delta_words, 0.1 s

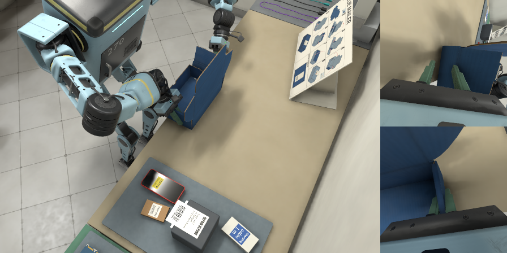R -56 1046 707, 46 84 -28, -52 0 -85, 9. L 96 1012 956, -15 62 -77, -40 -75 -52, 42. Base. Camera 1072, -2 84 54, 100 2 0

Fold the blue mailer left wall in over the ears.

R right 1 down 6 near 2 tipnear 1 tipright 1 close 9 L left 5 up 6 near 11 cw 2 open 4 B500500500
